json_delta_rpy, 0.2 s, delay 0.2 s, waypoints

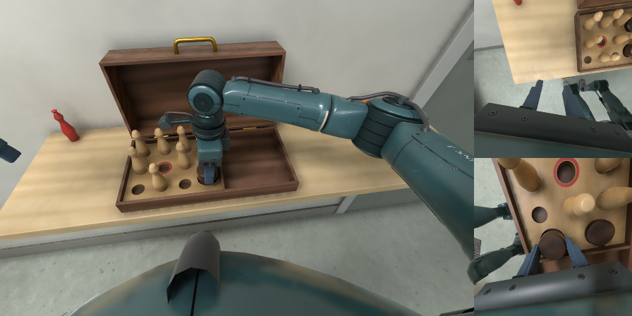R 450 12 900, -1 10 -100, 100 3 -1, 49. L 402 339 1061, 16 -7 -98, -35 -94 1, 40. Base. Head -8 48. Camera 107 -11 1314, 66 -9 -74, -14 -99 0

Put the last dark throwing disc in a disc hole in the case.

{"right": {"position": {"x": 0.0, "y": 0.0, "z": -10.0}, "rotation": {"roll": 0.1, "pitch": -0.1, "yaw": -0.6}, "grip": 0.40}, "left": {"position": {"x": 0.3, "y": -0.3, "z": -0.4}, "rotation": {"roll": -0.1, "pitch": 0.1, "yaw": 0.1}}, "base": {"forward": 0.2, "left": -0.6, "turn_left": 0.0}, "head": {"pan": -0.1, "tilt": -0.1}}
